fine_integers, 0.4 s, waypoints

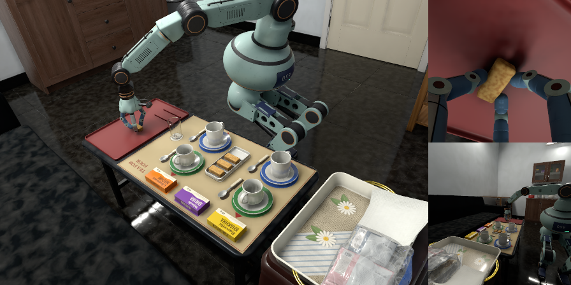R -342 -598 455, 0 -1 -100, 0 -100 1, 29, tips 0 -25 147, 17 13 145, -17 12 145. Base. Camera 741 -1175 1240, -57 55 -62, 74 67 -8
-34182,-59829,45527,31347,-40,-55,2887,0,-2508,14716,1705,1263,14550,-1690,1246,14514,0,0,0

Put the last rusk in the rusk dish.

-31597,-59047,51611,31346,-43,-56,1401,0,-1708,14420,1333,760,14333,-1331,758,14302,11,-2,-1
